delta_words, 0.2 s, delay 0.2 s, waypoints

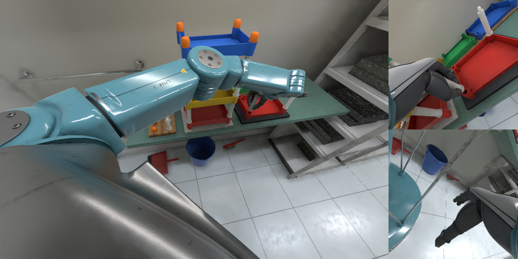R 210 856 -168, 6 100 1, 27 -2 96, 96, tips 15 -12 123, 21 106 124, 4 106 125. L 277 420 457, -3 100 5, 20 6 -98, 10, tips 15 -32 124, 21 -59 124, 4 -56 125. Base. Head 38 53. Camera 1342, 0 80 60, 100 0 0

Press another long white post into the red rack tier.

R near 1 tipaway 0t500500500i500500500 L down 4 tipaway 0 close 10t500492498i500504499m501504498 B500500500
